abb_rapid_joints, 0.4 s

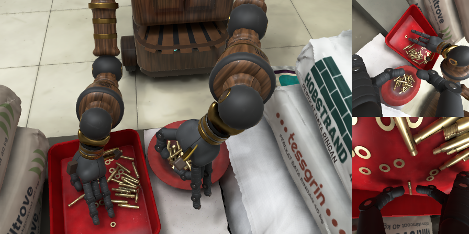R joints 26 3 90 -15 -98 -42, 644 -331 140, 29 -31 -91, 80 60 6, 22, tips 0 -21 129, 23 99 133, 0 19 131, -23 99 133. L joints 75 -19 31 28 -102 70, 703 -99 349, -10 -52 -85, -69 -58 44, 22, tips 0 21 129, 23 -101 131, 0 -19 131, -23 -101 131. Torso joints 21. Camera 1101 -125 992, -63 6 -77, 11 99 -1
T_ROB_R: MoveAbsJ [26.3,3.4,90.4,-14.7,-98.3,-41.5], vmax, fine, tool0;
T_ROB_R: g_MoveTo 21.7;
T_ROB_R: Set_thumb [0.0,-20.8,129.0];
T_ROB_R: Set_index [23.0,98.8,132.5];
T_ROB_R: Set_middle [0.0,18.6,130.7];
T_ROB_R: Set_ring [-23.0,98.8,132.6];
T_ROB_L: MoveAbsJ [75.0,-18.7,31.4,27.9,-101.5,69.7], vmax, fine, tool0;
T_ROB_L: g_MoveTo 22.2;
T_ROB_L: Set_thumb [0.0,21.2,129.1];
T_ROB_L: Set_index [23.0,-100.7,130.9];
T_ROB_L: Set_middle [0.0,-18.7,130.7];
T_ROB_L: Set_ring [-23.0,-100.7,130.9];
Set_torso [20.9];

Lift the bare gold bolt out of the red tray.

T_ROB_R: MoveAbsJ [25.8,3.5,89.3,-14.5,-96.6,-41.4], vmax, fine, tool0;
T_ROB_R: Set_thumb [0.0,-20.4,129.6];
T_ROB_R: Set_index [23.0,101.9,129.5];
T_ROB_R: Set_middle [0.0,18.9,130.9];
T_ROB_R: Set_ring [-23.0,103.4,128.1];
T_ROB_L: MoveAbsJ [75.1,-18.7,31.1,27.9,-101.4,69.6], vmax, fine, tool0;
T_ROB_L: g_MoveTo 22.4;
T_ROB_L: Set_thumb [0.0,21.1,129.2];
T_ROB_L: Set_index [23.0,-104.0,127.7];
T_ROB_L: Set_middle [0.0,-19.0,130.9];
T_ROB_L: Set_ring [-23.0,-104.0,127.7];
